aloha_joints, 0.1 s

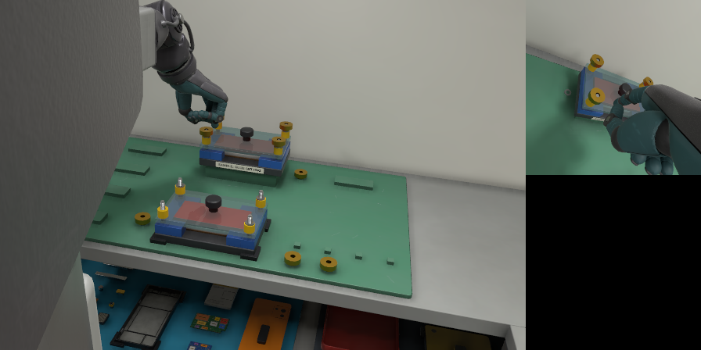R joints 11 84 95 -21 -58 40, 688 -164 139, -6 5 -100, 71 -70 -8, 0, tips 33 78 94, 29 111 115, 6 29 74, -8 26 68, -19 29 64. Torso joints 710. Base. Camera -204 -227 536, 88 -7 -47, -5 -100 5
[0.190, 1.462, 0.095, -0.363, -1.010, 0.701, 0.00, 0.033, 0.078, 0.094, 0.029, 0.111, 0.115, 0.006, 0.029, 0.074, -0.008, 0.026, 0.068, -0.019, 0.029, 0.064, 0.710, 0.000, 0.000, 0.000]

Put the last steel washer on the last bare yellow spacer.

[0.082, 1.470, 0.169, -0.519, -1.212, 1.168, 0.00, 0.033, 0.079, 0.094, 0.029, 0.111, 0.115, 0.006, 0.029, 0.074, -0.008, 0.026, 0.069, -0.018, 0.029, 0.064, 0.710, 0.000, 0.000, 0.000]
